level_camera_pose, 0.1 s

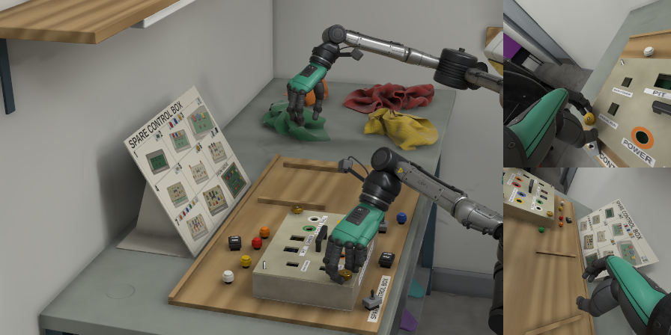R 131 713 2038, 0 100 0, -77 0 -63, 37, tips 15 21 124, 23 72 125, 6 73 125, -10 40 66, -21 39 60. L 167 806 1409, 1 100 0, 74 -1 67, 35, tips 15 -22 125, 24 -72 126, 6 -72 126, -10 -40 66, -21 -39 60. Base. Camera 898, -1 38 92, 100 2 0
R533678759500600500423500437037t500500500i500500500m500500500r500500500l500500500 L542702602501600500574499567035t500500500i500500500m500500500r500500500l500500500 B500500500

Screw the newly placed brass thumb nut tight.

Rm500501500l500500499 L542702602501600500574499567027t500494500i499506500m500506500
